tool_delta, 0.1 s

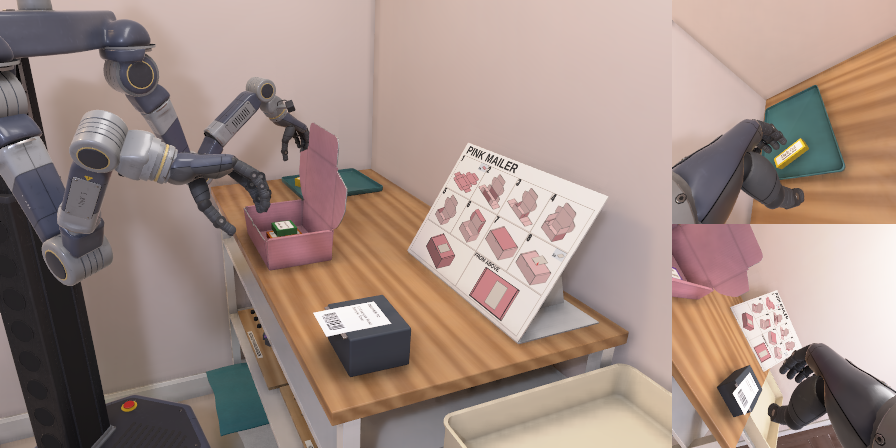R -148 311 797, 56 82 -14, 70 -37 61, 47, tips 15 16 124, 21 78 126, 4 78 126, -13 78 122, -28 81 109. L -124 429 1626, -1 100 -1, -74 -1 -67, 70, tips 15 -4 125, 21 -89 125, 4 -89 125, -13 -90 122, -27 -91 108. Base. Camera 1419, 0 38 93, 100 0 0

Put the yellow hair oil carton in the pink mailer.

R500500500500500500499t500500500i500500500m500500500l500500500 L482453508501500494501t500500500i500500500m500500500r500500500 B500500500
